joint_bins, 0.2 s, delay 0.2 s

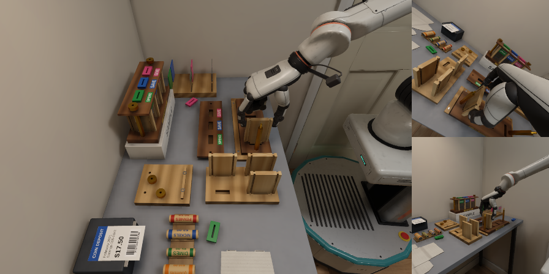R joints -11 -5 121 -13 30 2, 582 118 122, 2 3 -100, 99 10 2, 48, tips 22 18 176, 21 113 177, 9 63 89, -15 61 80, -31 59 73. Torso joints 377. Base. Camera 684 649 620, 8 -67 -73, -100 -9 -3

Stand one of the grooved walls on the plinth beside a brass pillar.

128 130 130 128 123 131 62 128 128 128 128 128 128 128 128 128 128 128 128 128 128 128 128 128 128 128
